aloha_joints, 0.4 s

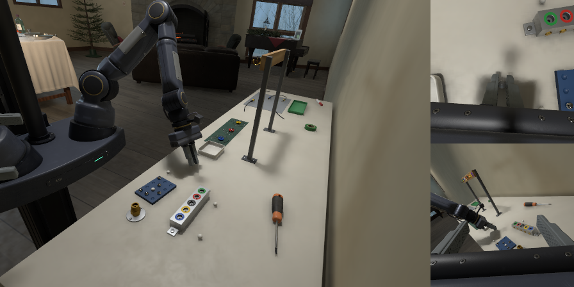R joints 44 2 1 131 71 81 56, 361 -217 279, 57 82 -7, 75 -56 -35, 110. L joints 28 32 24 123 81 -18 64, 470 218 40, 46 -13 -88, -27 -96 0, 11. Torso joints 534. Camera 797 -365 493, -34 80 -49, 89 44 9
[0.489, 0.554, 0.421, 2.153, 1.406, -0.313, 1.120, 0.10, 0.774, 0.035, 0.011, 2.290, 1.238, 1.407, 0.977, 1.00, 0.534]

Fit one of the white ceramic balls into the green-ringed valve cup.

[0.298, 0.672, 0.470, 1.947, 1.665, -0.440, 0.951, 0.08, 0.774, 0.035, 0.011, 2.289, 1.238, 1.407, 0.977, 1.00, 0.534]
